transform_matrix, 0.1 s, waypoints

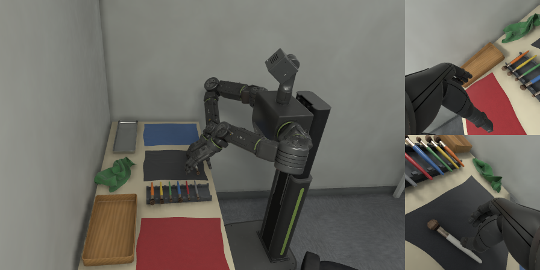R 397 -186 62, 0 4 -100, 100 0 0, 29, tips 12 18 104, 18 60 106, 4 61 105, -10 61 102, -23 62 92. L 469 179 290, 0 0 -100, -100 0 0, 81, tips 13 10 103, 18 -89 104, 3 -90 105, -11 -90 102, -24 -88 86. Base. Camera 730 1151 1069, -22 -82 -52, -97 22 7
right matrix: -0.002 1.000 -0.001 0.397 0.999 0.002 0.041 -0.186 0.041 -0.001 -0.999 0.062; gripper: 0.029; thumb: 0.012 0.018 0.104; index: 0.018 0.060 0.106; middle: 0.004 0.061 0.105; ring: -0.010 0.061 0.102; little: -0.023 0.062 0.092
left matrix: 0.000 -1.000 -0.002 0.469 -1.000 0.000 0.001 0.179 -0.001 0.002 -1.000 0.290; gripper: 0.081; thumb: 0.013 0.010 0.103; index: 0.018 -0.089 0.104; middle: 0.003 -0.090 0.105; ring: -0.011 -0.090 0.102; little: -0.024 -0.088 0.086
base: 0.000 0.000 0.000

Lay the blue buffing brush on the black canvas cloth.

right matrix: 0.007 1.000 0.004 0.435 0.999 -0.007 0.039 -0.122 0.039 0.003 -0.999 0.072; gripper: 0.030; thumb: 0.012 0.018 0.105; index: 0.018 0.061 0.105; middle: 0.004 0.060 0.105; ring: -0.010 0.060 0.102; little: -0.023 0.062 0.091
left matrix: 0.001 -1.000 -0.001 0.469 -1.000 -0.001 0.000 0.179 0.000 0.001 -1.000 0.290
